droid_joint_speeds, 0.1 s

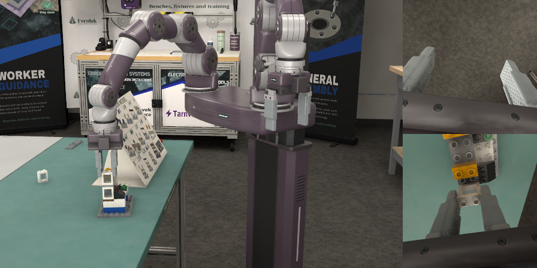R joints -20 44 29 67 0 39 -40, 501 -22 894, 0 0 -100, -86 50 0, 31. L joints 55 -6 22 119 0 45 33, 219 419 1089, 0 0 -100, -100 2 0, 94. Torso joints 756. Base. Camera 1060 1276 1360, -55 -80 -25, -82 57 0

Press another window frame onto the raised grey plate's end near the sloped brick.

[0.01, 0.01, -0.01, -0.01, 0.01, 0.03, -0.02, 0.49, 0.00, 0.00, 0.00, 0.00, 0.00, 0.00, 0.00, 0.00, 0.001, 0.000, 0.000, 0.00]
